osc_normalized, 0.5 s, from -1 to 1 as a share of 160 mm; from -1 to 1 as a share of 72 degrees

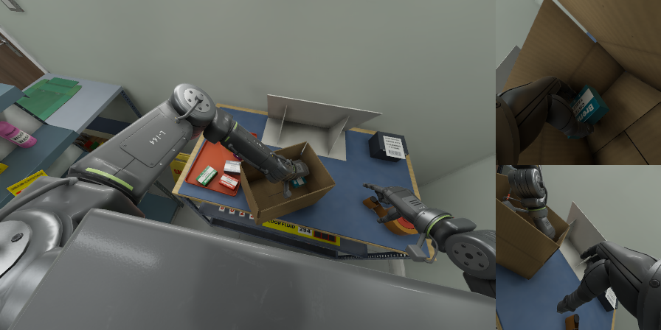R 331 -301 1095, 23 11 -97, 88 41 26, 61, tips 12 -11 103, 13 89 103, 5 37 62, -8 34 55, -18 33 50. L 450 -119 940, 21 -1 -98, -49 87 -11, 33, tips 12 -8 105, 12 -69 105, 5 -38 53, -9 -35 47, -18 -35 43. Base. Head 12 60. Camera 118 12 1557, 49 10 -87, 20 -98 0

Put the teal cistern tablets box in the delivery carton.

[0.000, -0.004, -0.001, 0.000, 0.000, 0.000, -0.52, 0.000, 0.000, 0.000, 0.000, 0.000, 0.000, 0.000, 0.000, 0.000, 0.000, 0.000, 0.000, 0.000, 0.000, 0.000, -0.002, -0.005, -0.215, 0.000, 0.000, 0.000, 0.54, -0.003, 0.059, 0.006, -0.001, -0.054, 0.006, 0.000, 0.000, 0.000, 0.002, -0.011, -0.005, 0.000, 0.000, 0.000, 0.000, 0.000, 0.000, 0.000, 0.000]
